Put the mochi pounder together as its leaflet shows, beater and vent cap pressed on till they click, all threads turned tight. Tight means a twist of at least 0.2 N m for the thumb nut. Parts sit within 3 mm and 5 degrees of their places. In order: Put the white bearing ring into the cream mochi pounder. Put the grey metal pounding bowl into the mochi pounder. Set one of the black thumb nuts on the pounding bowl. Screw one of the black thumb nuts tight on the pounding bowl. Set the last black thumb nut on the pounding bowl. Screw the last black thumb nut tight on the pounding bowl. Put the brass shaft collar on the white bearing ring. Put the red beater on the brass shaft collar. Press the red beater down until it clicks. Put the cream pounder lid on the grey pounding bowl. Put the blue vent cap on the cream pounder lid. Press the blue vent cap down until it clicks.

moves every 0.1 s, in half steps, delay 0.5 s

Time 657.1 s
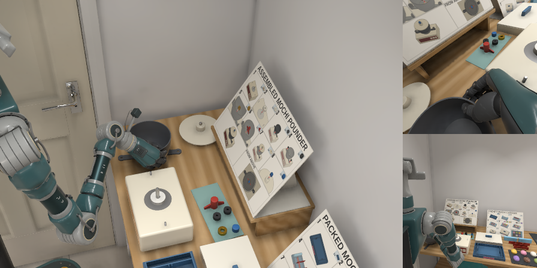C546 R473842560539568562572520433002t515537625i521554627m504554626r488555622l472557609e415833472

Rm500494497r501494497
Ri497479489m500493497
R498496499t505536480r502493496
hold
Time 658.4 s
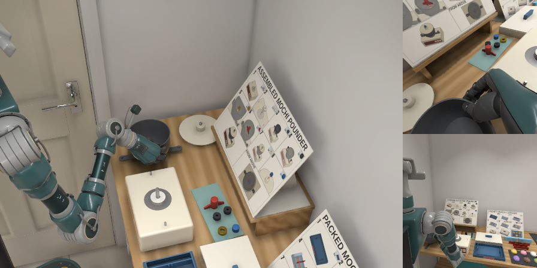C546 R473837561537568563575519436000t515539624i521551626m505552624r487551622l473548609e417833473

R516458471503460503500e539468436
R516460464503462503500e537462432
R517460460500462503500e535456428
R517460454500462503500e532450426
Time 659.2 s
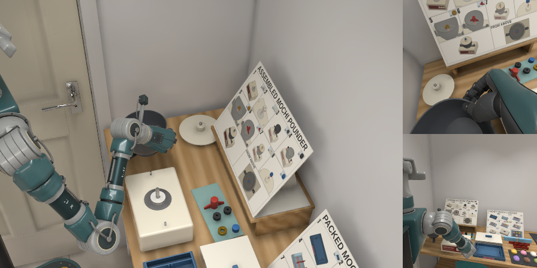C546 R476818558502568573596519480000t515539624i521551626m505552624r487551622l473548609e434822457

R518466443500462503500
R517470444500462503500
R517476444500460503500
R519480446500460503500
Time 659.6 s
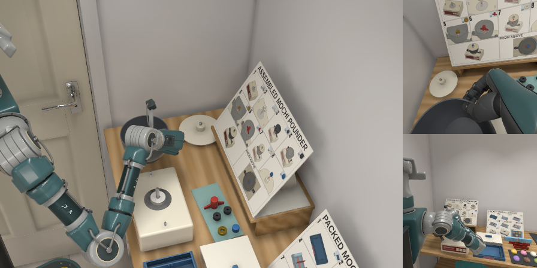C546 R480809547480568570598518510000t515539624i521551626m505552624r487551622l473548609e439812441

R519484448499462504500
R518490450499462504500
R515500456500466503500
R512508463502472501500
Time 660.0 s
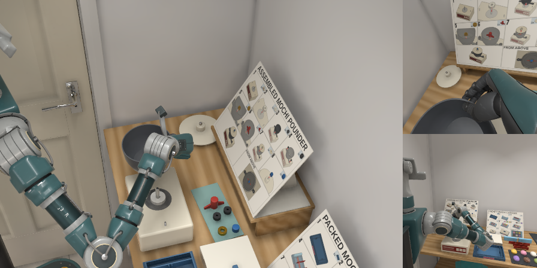C546 R483803535462569562591518536000t515539624i522551626m504553625r488552622l473548609e442801430

R504508480500482503500
hold
hold
hold
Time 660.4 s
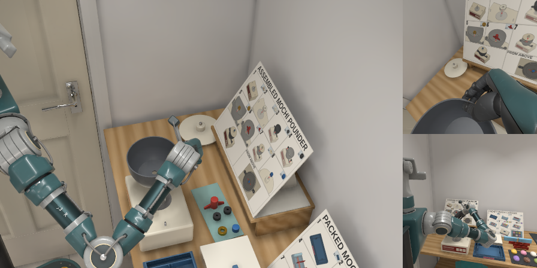C546 R487800523446569549578519560000t515539624i522551626m504553625r488552622l473548609e444795427

hold
hold
R497498500497500503500
hold
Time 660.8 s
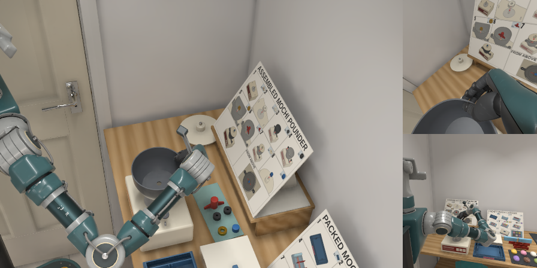C546 R489802518439568542569518570000t515539624i522551626m504553625r488552622l473548609e445795428

R497498500
hold
hold
Rt507536480m500493497r502489494
R495500503494498501500
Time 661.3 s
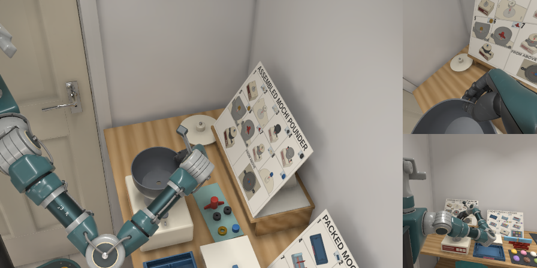C546 R489802518439568542569519570000t515539624i522551626m504553625r488552622l473548609e445795428

R490506510492494501500
R486510514489492501500r501491495
R486512514486490501500
R488506511489492501500
hold
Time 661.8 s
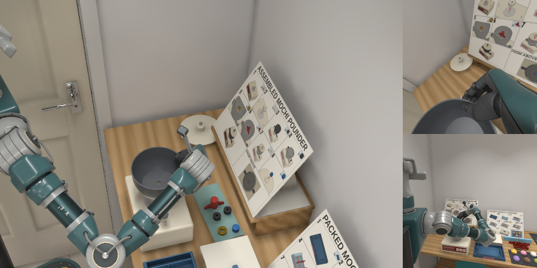C546 R489802518439568541569519570000t515539624i522551626m504553625r488552622l473548609e445795428

R496498502
hold
hold
R496508502499498502500
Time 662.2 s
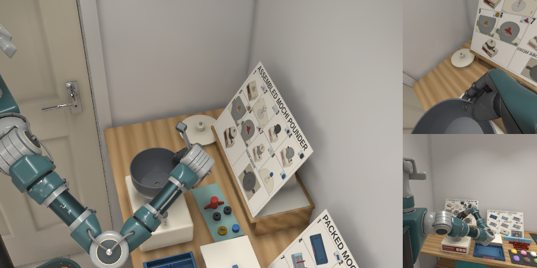C546 R487804520438570535566523572000t515539624i522551626m503553625r488552622l473548609e447795431

R496520502
R497528500
R498530499499500502500
R496532499
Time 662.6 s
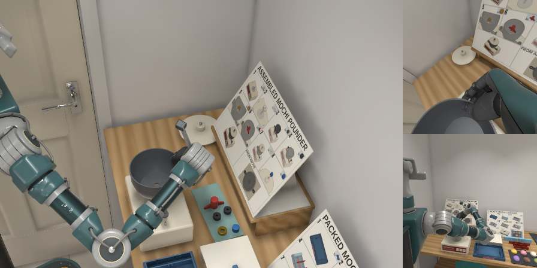C546 R487805521437571531564525573000t515539624i522551626m503553625r488552622l473548609e448795432

R496534499
R497534500
R497530500
R494522498
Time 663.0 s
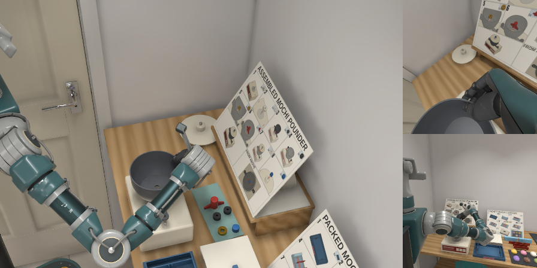C546 R487809521436571531563525573000t515539624i522551626m503553625r488552622l473548609e447796432

R494512495
hold
hold
R494490495
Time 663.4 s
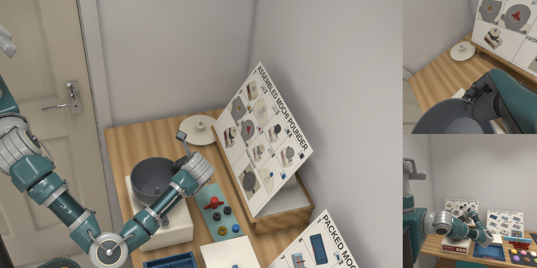C546 R487816521436571531563525573000t516539624i522551626m503553625r488551621l473548609e445799432

R494474495t504535480i496478489r500493496
R497462497
R497458500
R499456504
R498456506i497480490m502491496r502491495
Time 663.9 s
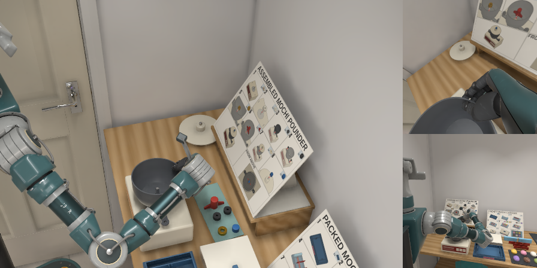C546 R487818522436571531563525574000t516540624i523552626m503553625r489551621l473548609e445800433

R497458503499500502500
R497462503
R497474500
hold
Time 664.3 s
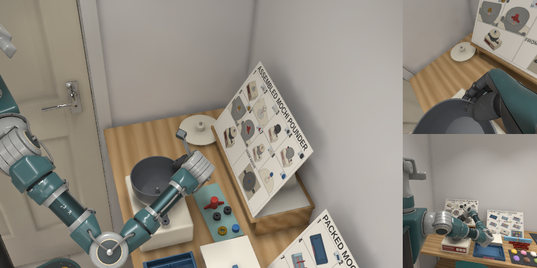C546 R487813521436571531563525573000t515539624i522551626m503553625r487552621l473548609e446798432

hold
hold
R499500494497508503500
R502504491497514503500
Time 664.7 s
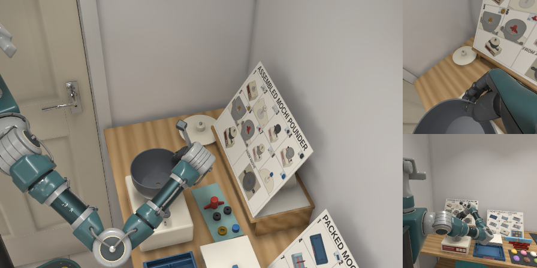C546 R487805522436570531563525573000t515539624i522551626m505553625r488553621l473548609e449795433

R503504487496518505500
R502504488496516505500
R499502492496510502500
hold
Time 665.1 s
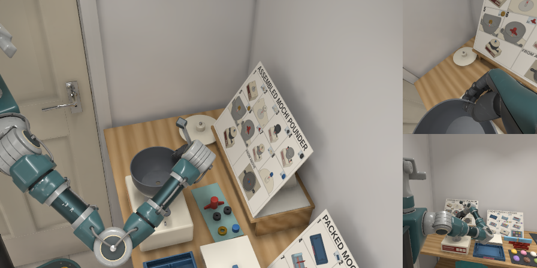C546 R487803522436570531563525574000t515539624i522551626m505553625r488553621l473548609e449795433

Rt507536480r501491495
hold
hold
R495496503497494503500
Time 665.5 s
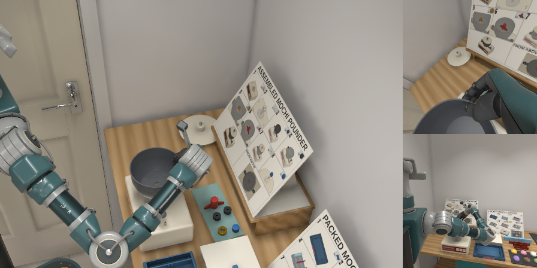C546 R488805520438569537569527567000t515539624i522551626m505553625r488553621l473548609e447795430

R494496508499488504500
R491498511499486504500
R492498509499486502500
R493496505
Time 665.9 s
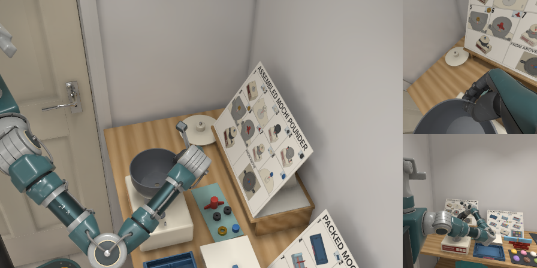C546 R488805519439570538571527565000t515539624i522551626m505553625r487553621l473548609e446794429

R496496502499496502500
hold
hold
R496508499
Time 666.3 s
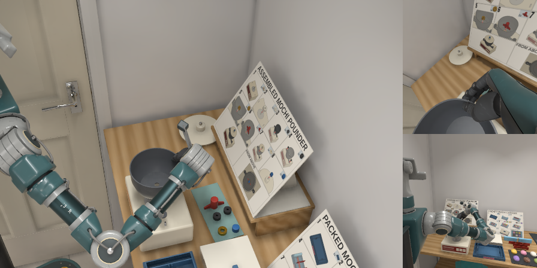C546 R487805521436569534566528569000t515539624i522551626m505553625r487553621l473548609e448795432

R496518499
R496526499
R497530500
R497534500
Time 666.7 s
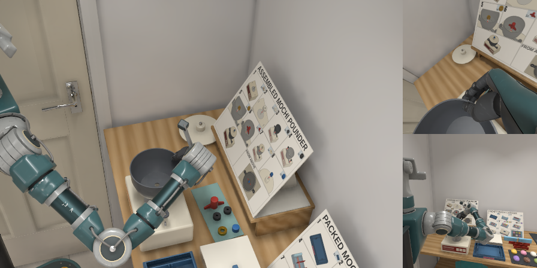C546 R487805521435569531563528572000t515539624i522551626m505553625r487553621l473548609e449795433

R497534500
R496534499
R496530499
R497518500
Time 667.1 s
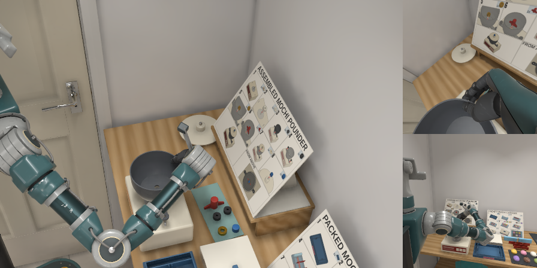C546 R486808521435569531564528572000t515539624i522551626m505553625r487553621l473548609e447796433

hold
hold
hold
R494500501498500499500t504519492i498489496m500495498r501496498
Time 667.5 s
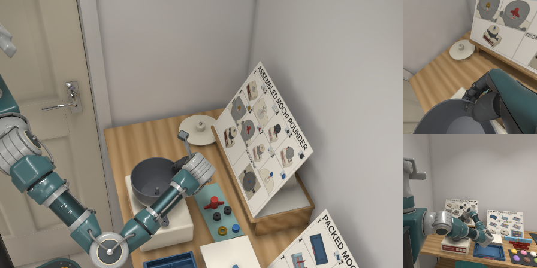C546 R487816521435569531564528572000t515539624i522551626m505553625r487553621l473548609e445799432

Rt500501500i500499500m500499500r500499500
Rt500499500i500501500m500501500r500501500l500501500
Rt500499500i500502500m500502500r500502500l500502500
R496500499499500502500t500499499i500502499m500503499r500503500l500503500
R496500499t500498500i500503500m500503500r500503500l500504500
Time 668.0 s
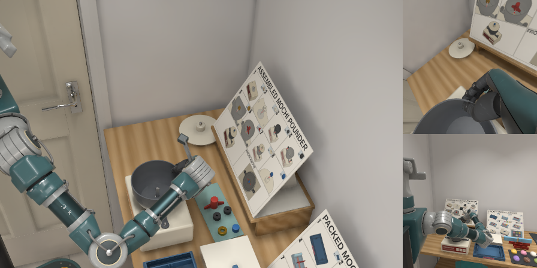C546 R487819521435569531564528572000t515539624i522551626m505553625r487553621l473548609e445800432

Rt500492500i500514500m500508500r500509500l500511500
Rt500488500i499517499m500513500r501510500l498518501
Rt500488500i499514499m499512500r500513501l499515501
Rr500509501l500509500
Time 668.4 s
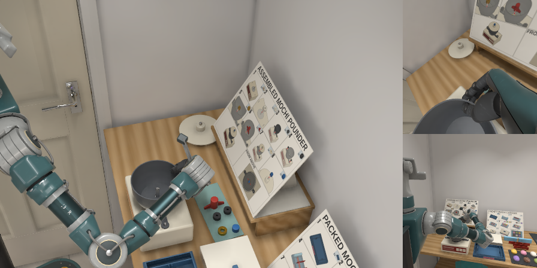C546 R487819521435570531564527572002t515537624i522553626m505555625r487554621l473549609e445799432

Ri500502500l501507499
Rm500501500
R499484502
R500460500
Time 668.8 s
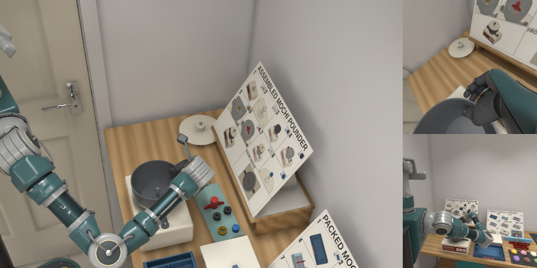C546 R486819521435569531564528572020t515530624i522565626m505564625r487563621l472561610e445800432

R500446500
R496454502
R493470502
R496486502
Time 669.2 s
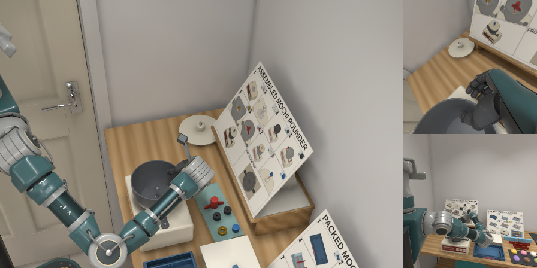C546 R486819521435569531564528572034t515522624i521572625m504571625r487571622l472573609e445800432

hold
hold
hold
Ri499501501
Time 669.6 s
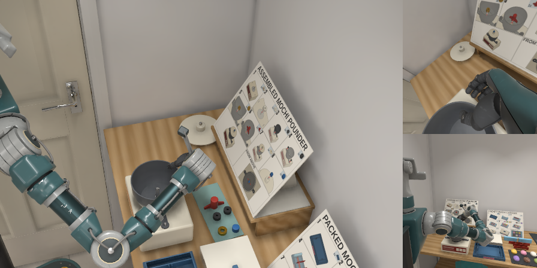C546 R487811521435569531564528572034t515522624i521572625m504571625r487571622l472574609e447797433

Rt500492502i499510503m500492496r501495498l500499500
Rt500480502i497522502m501476477r502478485l503485496
Rt500472500i495528498m501475462r502469464l506468480
Rt500475497i495522496m503485462r502476456l506468462
Rm501497478r501491466l501483459
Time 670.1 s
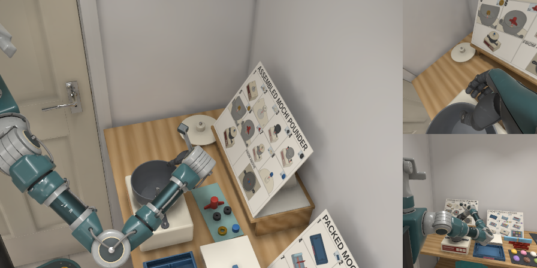C546 R487809521435569531564528572035t515522624i521572625m504571625r487571622l472574609e447796433

Rm500498491
Rm500499494r501500494l501501489
Rt501499500r500501496
R508500496497506500500t501505501i500494501m500500497
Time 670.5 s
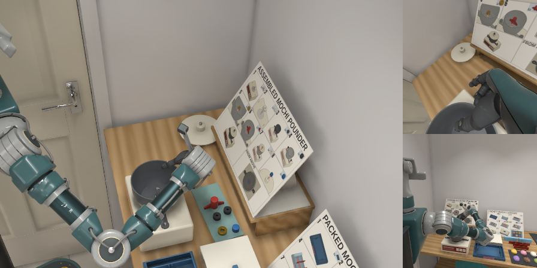C546 R486809521435569531564528572059t515498626i517599626m506545593r489542594l478548596e447796433

R530502488494516501500t500511501i500489501r500501498
R552504483490526500500t500514501i500489500
R564504482488532498500t500511501i500493499
R566508482487534497500i500492499
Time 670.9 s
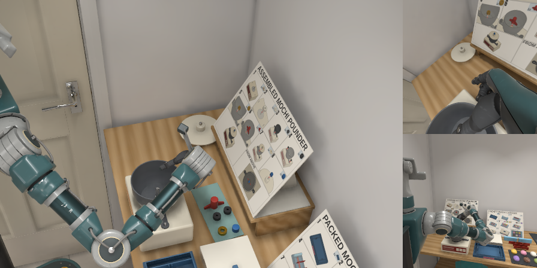C546 R486809521435569531564528572070t515488623i515604624m506543576r490539569l479539561e447796433

R561518480487536497500t500504499i500488500
R549532478488536495500t500509499i500488500
R536548478489536491500t500510499i500490500
R525558479490536490500t500510500i500495500
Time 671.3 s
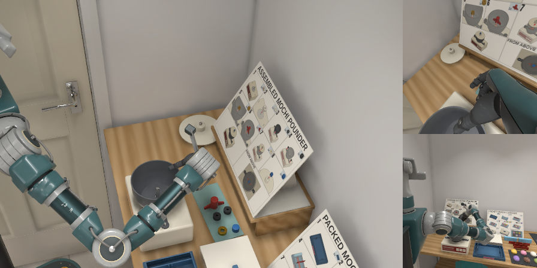C546 R495810519439571536572532562051t515501626i515591626m506543575r490540567l479539560e448795432

R518562478492538488500t500501500i500499500
R513566477493538489500t500508499i501489498m500500498r500501498l500501498
R512568479495536488500t500501500i500498500m500501500r500500499l500501499
R512568479493536486500t500504500
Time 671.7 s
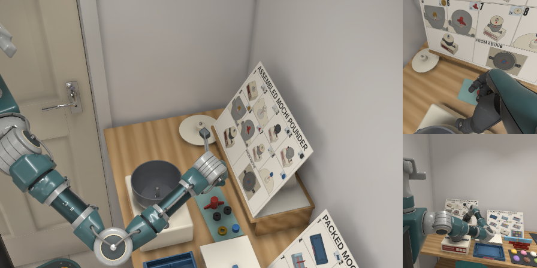C546 R508815515450575544586534539036t515509625i515578625m506543575r490540567l479539560e449793432

R512568479493536486500t500508499i500495499m500501500
R511566478496534486500t501521496i502481495m500500497r500500498l500500498
R508560481497530487500t500501500i500501500m500499500r500500501l500500501
R506542487498522490500i499510502m500500501
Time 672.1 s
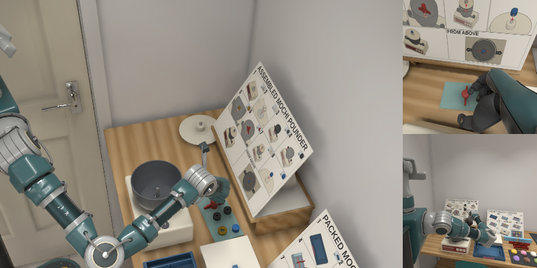C546 R513829510468580551595529513024t515517624i516570625m506543574r490540565l479539559e444796427

Rt499490502m500500502l500500501
R498502499498504499500
hold
hold
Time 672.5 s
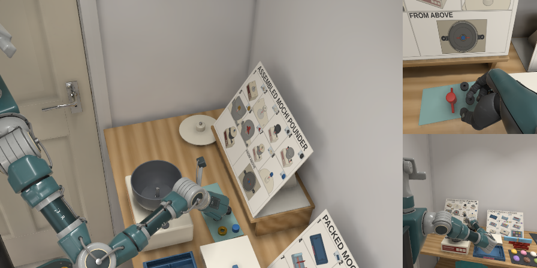C546 R517843506488584553597521488006t516530622i517560622m506544572r490540565l479540558e438801425

R507522504
R518546507
R515554507
R506542502
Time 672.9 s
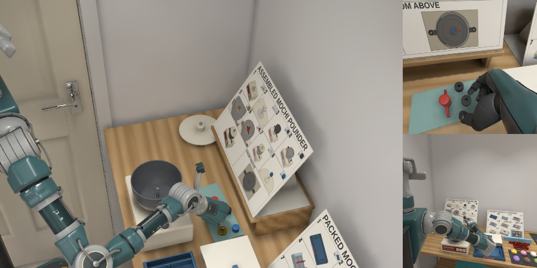C546 R518847504495584553596518481022t515521624i515573625m506544574r490540566l478539559e435804425

R497524500
hold
hold
hold
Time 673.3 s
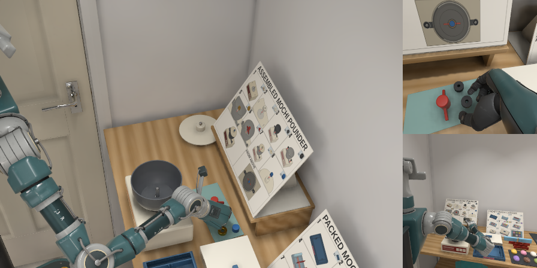C546 R520852505495584553596518481023t515520624i515573625m506543574r490540566l478539559e435806428

hold
hold
R499498502
hold
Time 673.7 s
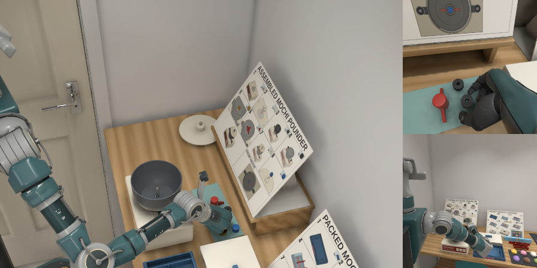C546 R521858505495585553596518481023t515520624i515573625m506543574r490540566l478539559e435808430

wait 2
Rt500506500i500495500
Rt500511500i500490500
Rt500506499i500494499m500500499r500500499
Rt501500500i500499500m500501500
Rt501504499i501494499m500500499
Rt501513497i502486497m500500497r500501498l501500498
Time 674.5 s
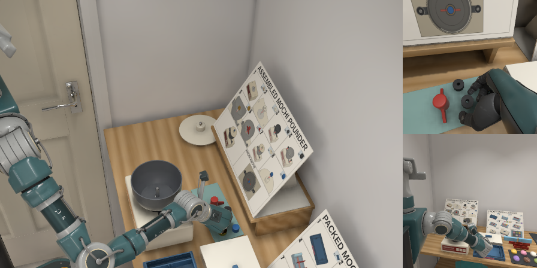C546 R521858505495585553596518480023t515521624i515573625m506543574r490540566l478539559e435808430

Rt502521494i503479493r500500497
Rm500500497l501500497
Rt502520494i503480493m500500497r500500497
Rm500500497r500500497l500500498
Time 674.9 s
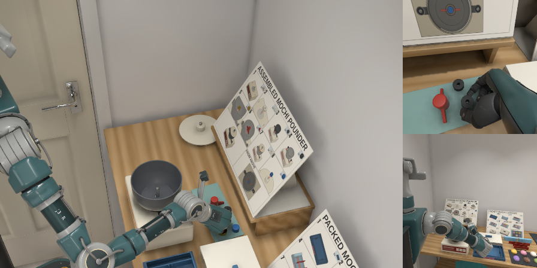C546 R521858505495585553596518481014t515526624i515567625m506544574r490540566l478539559e435808430

Ri502480493m500500497r500500497l500500498
Rm500500497r500500497l500500498
hold
R496480499500498500500m500500497r499501498l500501498
